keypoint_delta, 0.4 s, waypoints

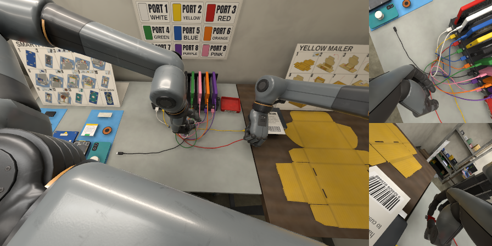R 269 526 255, -19 98 2, -3 1 -100, 0, tips 17 33 107, 25 56 109, 6 45 64, -14 43 56. L 36 418 270, 74 64 21, 64 -76 8, 16, tips 17 -30 124, 25 -63 125, 6 -63 125, -13 -40 66. Base. Head 18 58. Camera 578, 0 84 54, 100 0 0

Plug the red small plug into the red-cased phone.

R485466501446482497458488509t501509496i499491494m500500500r500500500 L500500500503497500497504500t500500500i500500500r500500500 E500500
